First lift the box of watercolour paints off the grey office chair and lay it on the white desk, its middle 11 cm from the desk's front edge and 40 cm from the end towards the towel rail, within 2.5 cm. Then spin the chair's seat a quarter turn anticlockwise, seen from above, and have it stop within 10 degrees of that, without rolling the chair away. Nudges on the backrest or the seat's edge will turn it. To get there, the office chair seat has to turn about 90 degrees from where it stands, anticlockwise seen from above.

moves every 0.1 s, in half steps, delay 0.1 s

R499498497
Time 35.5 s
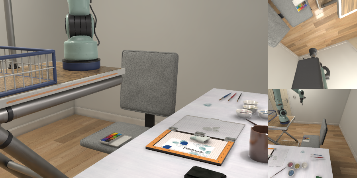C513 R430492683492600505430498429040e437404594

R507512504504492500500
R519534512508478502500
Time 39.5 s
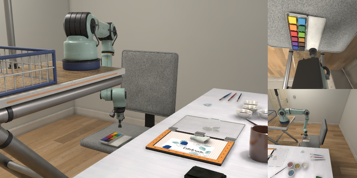C513 R478660671500600500598500482040e459519689

R498500499500500500500
hold
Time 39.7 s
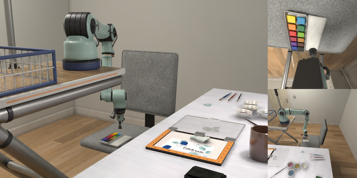C513 R477661671500600500599500483040e459520689

R500496500500500500500
R500498500
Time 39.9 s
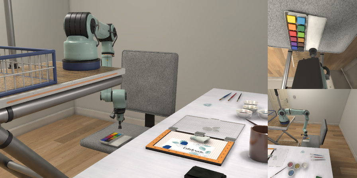C513 R477660671500600500599500483040e459520689

R500504500
R500524500
R500544500
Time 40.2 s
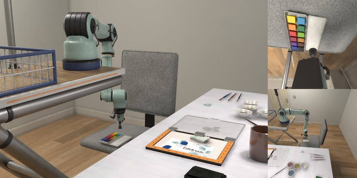C513 R478661671500600500599500483040e459521689

R500552500
R500552500
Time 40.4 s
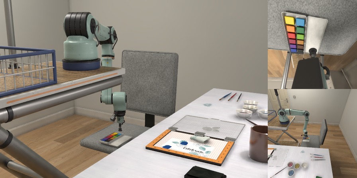C513 R478666671500600500599500483040e459526688

R500546500
R499540502500500500460
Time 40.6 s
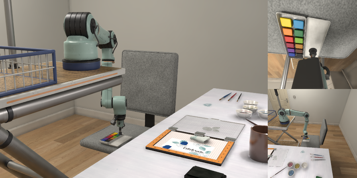C513 R478672672500600500599500483040e459531687

R499532502
R500526500
